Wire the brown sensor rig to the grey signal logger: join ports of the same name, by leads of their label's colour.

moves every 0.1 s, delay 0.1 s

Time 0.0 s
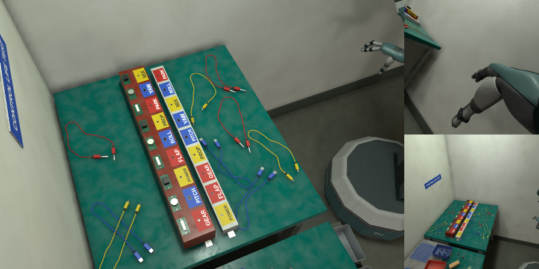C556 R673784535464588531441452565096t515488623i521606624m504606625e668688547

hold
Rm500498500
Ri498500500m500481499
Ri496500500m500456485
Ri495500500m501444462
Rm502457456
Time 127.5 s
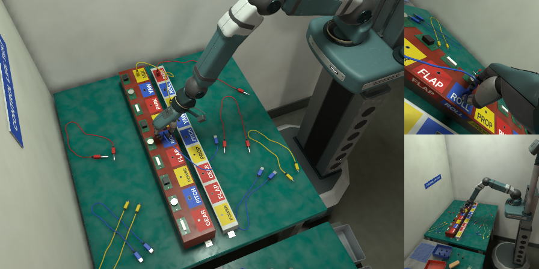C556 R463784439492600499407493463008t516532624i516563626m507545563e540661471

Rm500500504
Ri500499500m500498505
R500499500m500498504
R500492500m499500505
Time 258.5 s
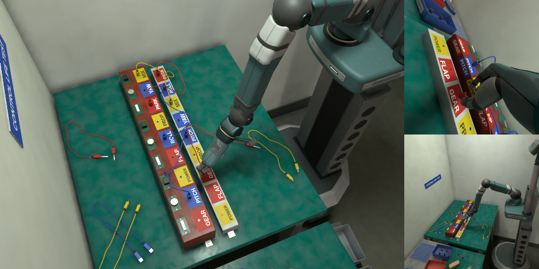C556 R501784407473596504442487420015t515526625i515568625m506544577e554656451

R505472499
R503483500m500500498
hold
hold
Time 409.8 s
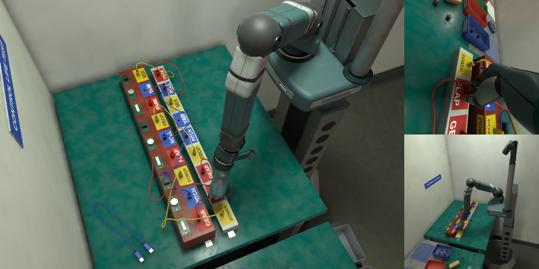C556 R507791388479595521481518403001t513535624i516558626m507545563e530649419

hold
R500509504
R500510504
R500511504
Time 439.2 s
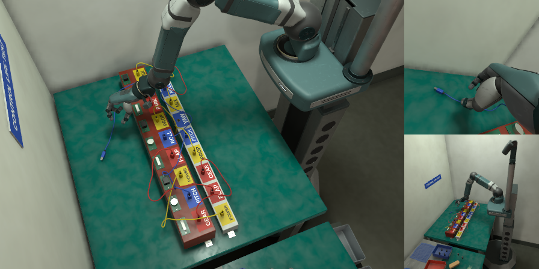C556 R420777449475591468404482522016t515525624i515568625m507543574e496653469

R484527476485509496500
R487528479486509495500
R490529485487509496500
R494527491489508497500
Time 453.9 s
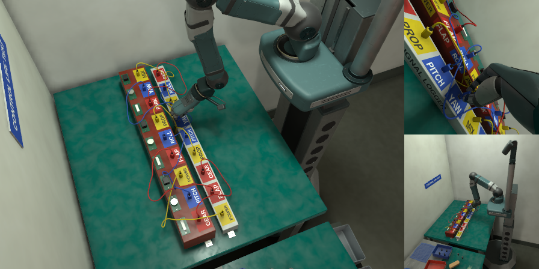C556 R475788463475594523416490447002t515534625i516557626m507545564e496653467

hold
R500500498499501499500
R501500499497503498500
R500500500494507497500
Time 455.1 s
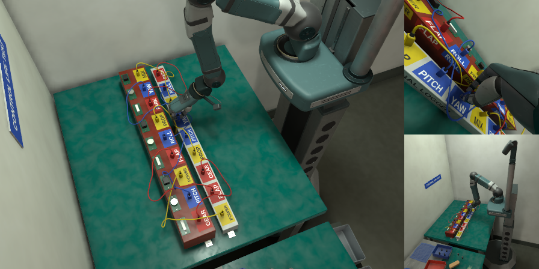C556 R474789464485598513407490464002t515534625i516557626m507545564e496652469

Rt501514496i502486495
R500501500500500500500t502518494i503482493
R500503500t503526490i505475489
R500505500t503528488i505472487
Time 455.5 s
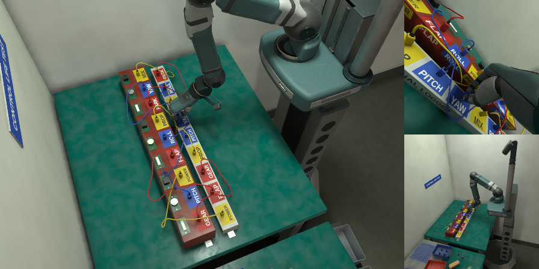C556 R474789464485598513407490464001t515535625i516557626m507545563e496652469

R500506500
R500507500
R500508500
R500509500
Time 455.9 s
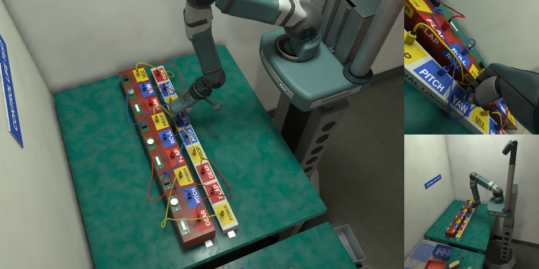C556 R475790464484598513407490464000t515536624i517557626m507545563e496654469

R499508499
R498506499
R499505498
R501506498
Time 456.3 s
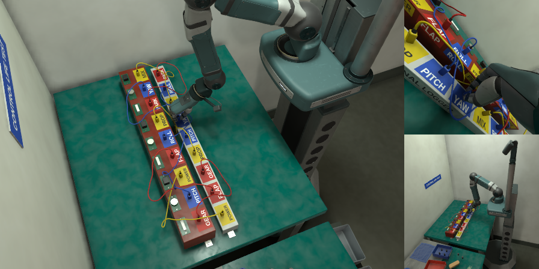C556 R475791464484598513407490464000t515536624i517556626m507545563e495655468

R502506499
R502506500
R502506501
R501506502
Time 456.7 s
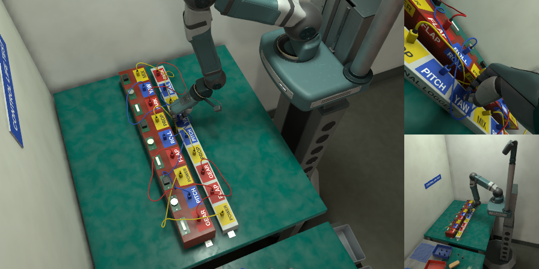C556 R475791464484598513407490464000t514536624i517557626m507545563e495655468

R499506502
R498506501500500499500
R499507500
R500507499
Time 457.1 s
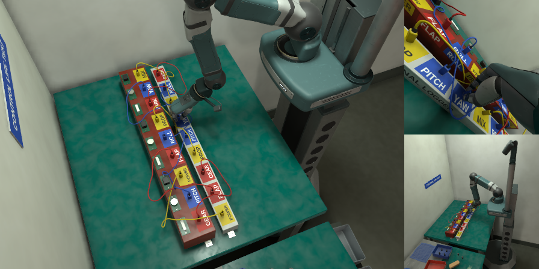C556 R475791464484598513407490464000t515536624i517557626m507545563e495655469

hold
hold
R500508500
R500509500
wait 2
R500504500
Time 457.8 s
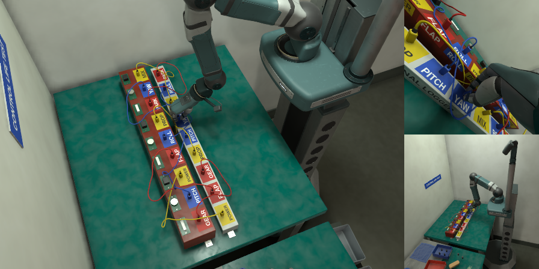C556 R475791464484598513407490464000t514537624i517557626m507545563e495655469

R500499500
R500499500t503518493i503480491m500500502
Rt501503498i500497497m500500504
Rt500492500i498510499m499500508
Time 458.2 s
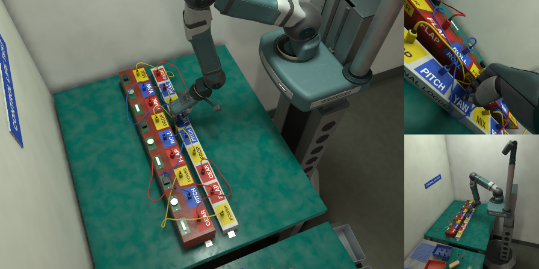C556 R475791464485598513407490464000t515536624i517557626m507545563e495654469

Rt500490500i498511499
Rt500490500i498511500m499500505
Rt500495500i499505500m500500505
Rt500499500i500501500m500500505
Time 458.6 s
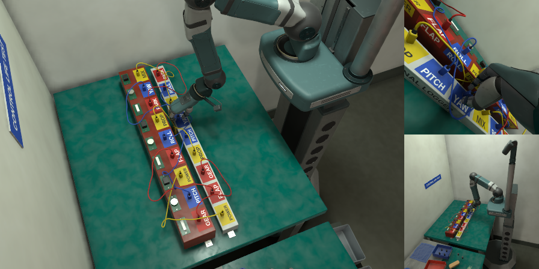C556 R475791464485598513407490464014t515527624i515567625m506544570e495654469

R500499500i500499500m500500506
R500493499m500500506
R501486498500499500500
R502477498m500500502
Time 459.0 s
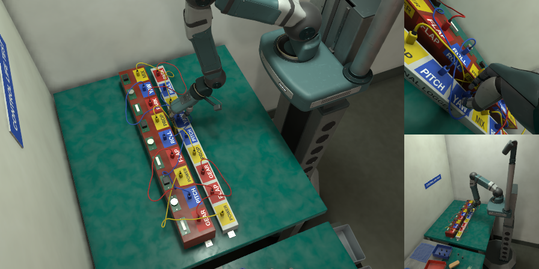C556 R475789464485598513407490464015t515526624i515568625m506544576e496653469

R503471498m500499499
R503470498500499500500m500499498
R502472497
R502483498m500500498
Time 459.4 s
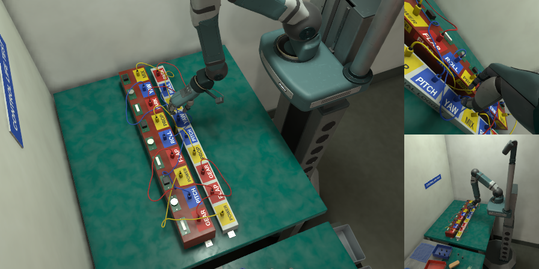C556 R476778463484598513408490463015t515526624i515568625m506543578e503641469

Rm500500498
R499500500
hold
Rm500500499
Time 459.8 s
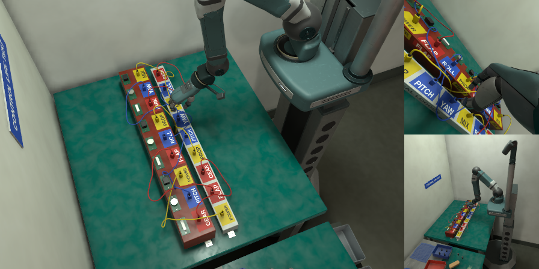C556 R476774462484598513408490462015t515526624i515567625m506543575e507636469

hold
R501493500t500491500i500509500
R502479501
R501468502i500508500
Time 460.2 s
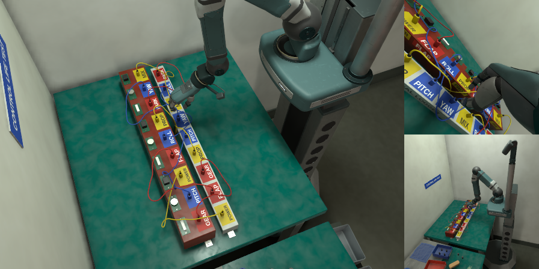C556 R476772462484598513408490462017t515525624i515569625m506543575e508635469

R498468501
R497481500
R498494500
hold
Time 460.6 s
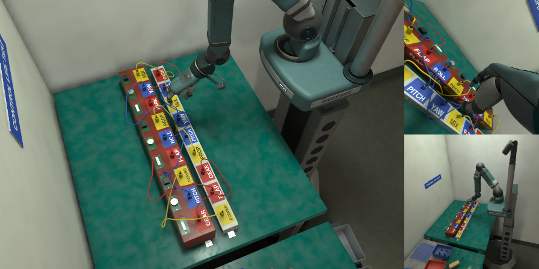C556 R476761463484598513408490463028t515517624i515577625m506543575e519624472

R499500500
hold
R500498500
R500493500e500492500
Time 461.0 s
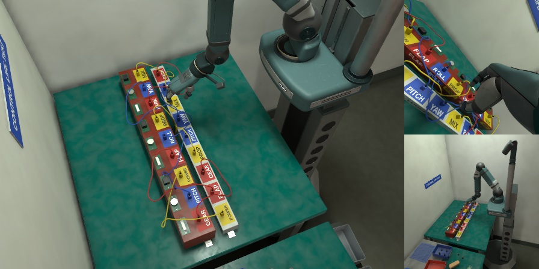C556 R476760463484598513408490463028t515517624i515577625m506543575e519623472

R500485500e499485500
R500478500e501478500
R500474500e506474501
R500476500e504477501
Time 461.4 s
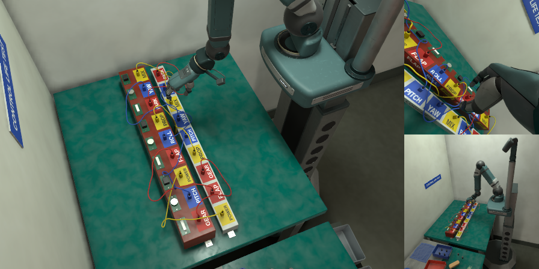C556 R476754463484598513408490463028t515517624i515577625m506543575e520617472

R500480500e500480500
R500481500e499481500
R500481500e500480500
R500481500e499481500
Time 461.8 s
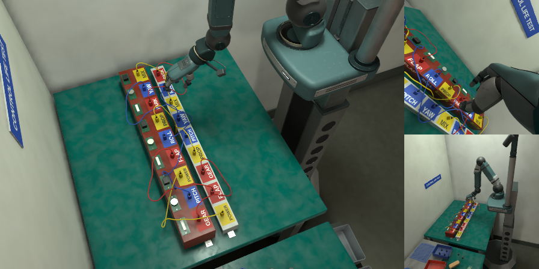C556 R476744463484598513408490463028t515517624i515577625m506543575e521607472

R500481500e499481500
R500484500e496483499
R500491500e492490499
hold
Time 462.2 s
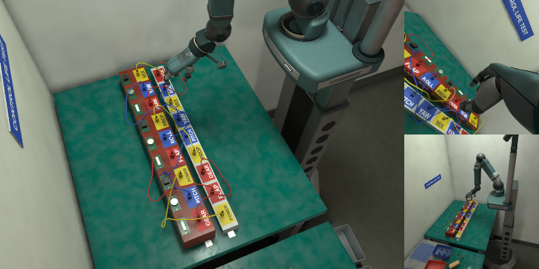C556 R476736463484598513408490463028t515517624i515577625m506543575e520599472

hold
hold
hold
hold
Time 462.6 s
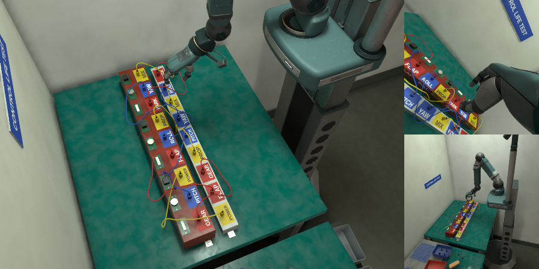C556 R476736463484598513408490463028t515517624i515577625m506543575e519599472

hold
hold
hold
hold
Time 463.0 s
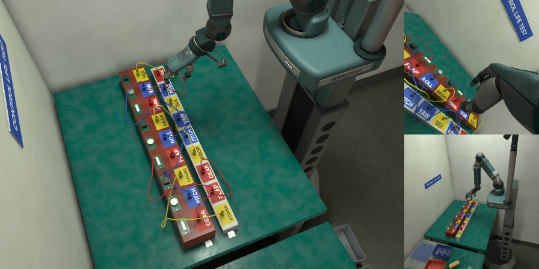C556 R476736463484598513408490463028t515517624i515577625m506543575e519598472

hold
hold
hold
hold
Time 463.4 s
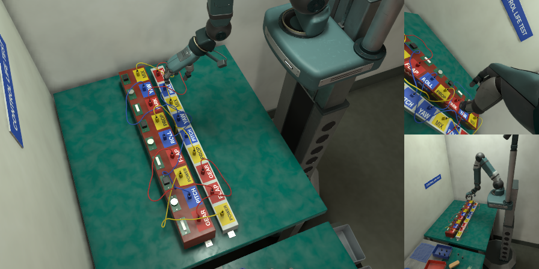C556 R476736463484598513408490463028t515517624i515577625m506543575e519598472

done
